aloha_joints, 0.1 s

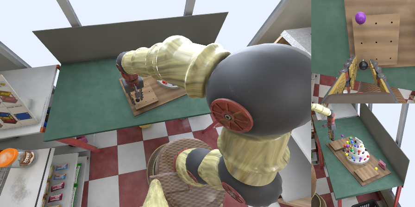R joints -34 -8 31 104 -1 53 16, 409 251 93, 1 0 -100, 31 -95 1, 35. Torso joints 25. Camera 39 187 717, 47 -5 -88, -11 -99 0
[-0.588, -0.146, 0.546, 1.814, -0.009, 0.918, 0.276, 0.26, 0.025]

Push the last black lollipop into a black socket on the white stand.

[-0.586, -0.138, 0.564, 1.823, -0.002, 0.879, 0.269, 0.26, 0.025]
